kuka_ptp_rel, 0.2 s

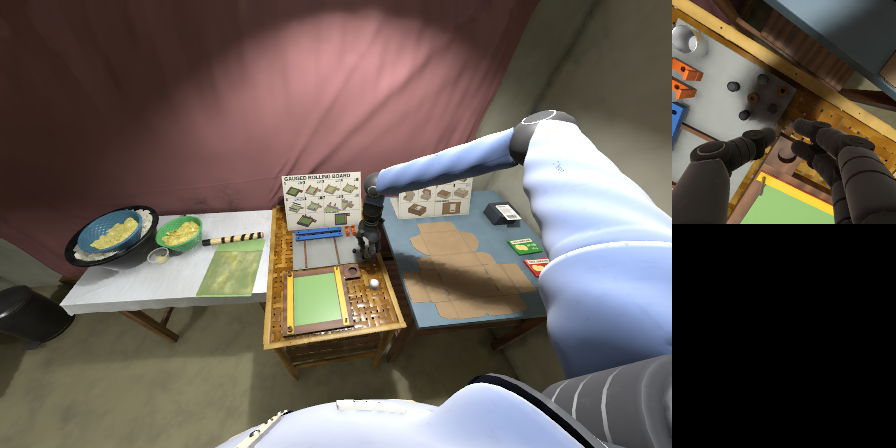R joints 91 37 -124 97 -56 -3 -57, 743 -252 110, 0 1 -100, -90 -44 0, 20, tips 0 -22 176, 15 21 178, -15 21 178. Torso joints 872. Base. Camera 138 -19 935, 69 -11 -72, -16 -99 0

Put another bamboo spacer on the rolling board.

PTP_REL {A1 -2.05, A2 1.01, A3 1.62, A4 -4.34, A5 -0.57, A6 0.58, A7 -6.53}
GRIP(19.8)
SET_torso({t1 1.1})
